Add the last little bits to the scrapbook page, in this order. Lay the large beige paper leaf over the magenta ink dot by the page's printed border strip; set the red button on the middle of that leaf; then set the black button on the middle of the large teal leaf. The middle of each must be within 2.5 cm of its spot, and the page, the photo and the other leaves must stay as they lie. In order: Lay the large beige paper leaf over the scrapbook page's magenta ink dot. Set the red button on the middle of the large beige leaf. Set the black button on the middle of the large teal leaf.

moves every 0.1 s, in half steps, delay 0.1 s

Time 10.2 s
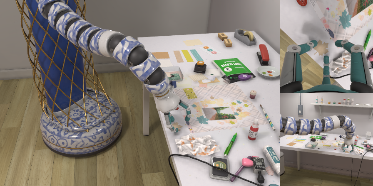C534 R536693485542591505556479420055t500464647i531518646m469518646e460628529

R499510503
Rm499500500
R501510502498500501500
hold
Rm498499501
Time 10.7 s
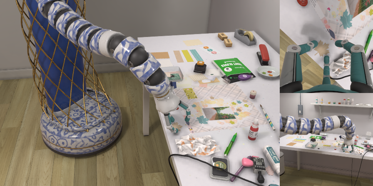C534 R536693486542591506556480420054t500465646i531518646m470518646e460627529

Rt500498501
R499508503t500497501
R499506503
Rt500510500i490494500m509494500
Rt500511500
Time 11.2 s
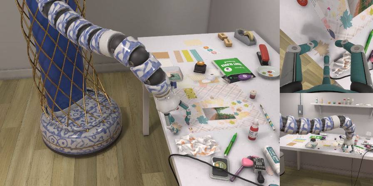C534 R536693486541591505556480420054t500465646i531518646m470518646e460627529

R501504502t500511500i490494500m510493500
R501502502t500511501i489494500m510494500
Rt500510501i490495500m509494500
Rt500499500i499500499m500499499
Rm499498498
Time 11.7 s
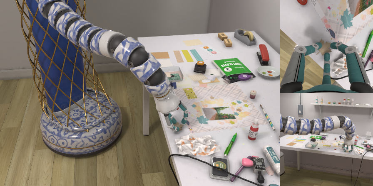C534 R536694485541591505556479420027t500478648i517510647m481514648e460628529

hold
hold
hold
hold
R499490504500496500500
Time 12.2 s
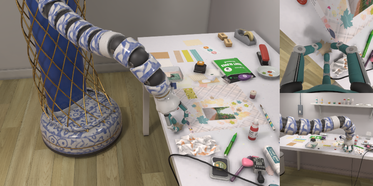C534 R536694485541591505556479420030t500477646i519511646m480513646e460628530

R500480506500490500500
R507468514500484500500
R516462526501480502500t500501500i500499500m501499500
R531466546501478502500
R544474565501476502500
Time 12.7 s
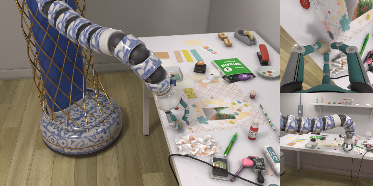C534 R537690488540591509563479425031t500476646i519511646m480512646e462623528

R554486578500476500500
R557494582500476500500
R553504577500476500500
R545512567500476500500
R530522549500478500500
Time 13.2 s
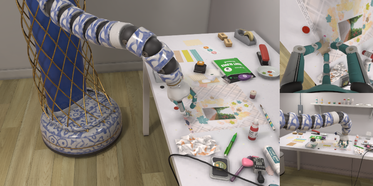C534 R547688501538591515573480435030t500476646i519510646m480512646e468620533

R518528532499484498500
R508524516499490498500
R503520509
hold
hold
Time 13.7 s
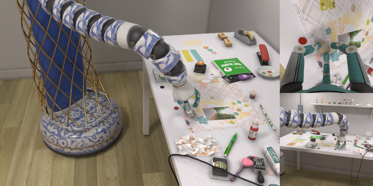C534 R551693508537591519580479444030t500476647i519510646m480512646e472620534

hold
hold
hold
hold
R499496504
hold
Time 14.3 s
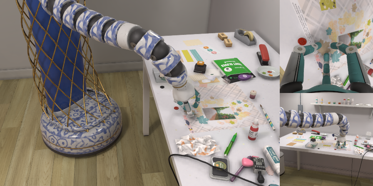C534 R551693508537591519580479444030t500476647i519510646m480512646e472620534

hold
hold
hold
hold
hold
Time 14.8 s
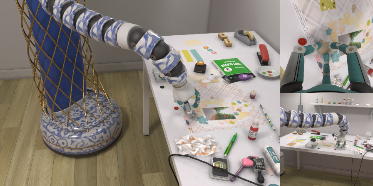C534 R551693508537591519580479444030t500476647i519510646m480512646e472620534

hold
hold
hold
hold
hold
hold
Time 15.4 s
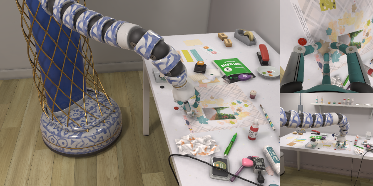C534 R551693508537591519580479444030t500476647i519510646m480512646e472620534

R499498503
hold
hold
hold
hold
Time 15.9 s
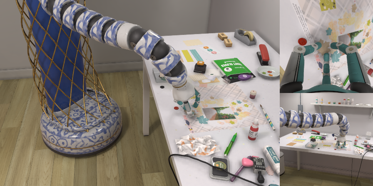C534 R551693508537591519580479444030t500476647i519510646m480512646e472620534

hold
hold
hold
hold
hold
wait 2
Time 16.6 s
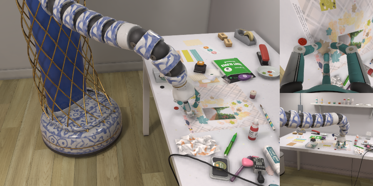C534 R551693508537591519580479444030t500476647i519510646m480512646e472620534

hold
hold
hold
hold
hold
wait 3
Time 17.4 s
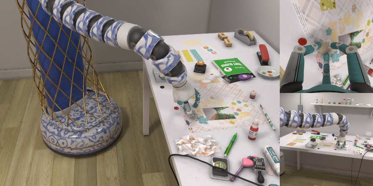C534 R551693508537591519580479444030t500476647i519510646m480512646e472620534

Rt500499500i501501501m500499500
Rt500497500i504503501m497501500
Rt500495500i506504501m496502500
Rm496503500
hold
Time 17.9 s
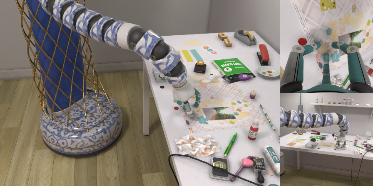C534 R551693508537591519580479444037t500473647i523513647m477513646e472620534

hold
R499488503496496501500
R499478504492490501500e503482501
R498460505486482503500
R494448506480476505500
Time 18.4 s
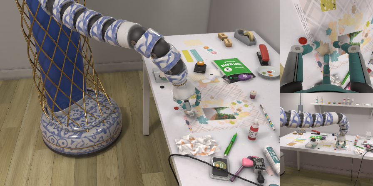C534 R551691508536592518582478447042t500471647i525514647m475515646e472619535

R486442509477470506500
R478444516477468506500
R476454517481472507500
R479464514485478505500
R487478511
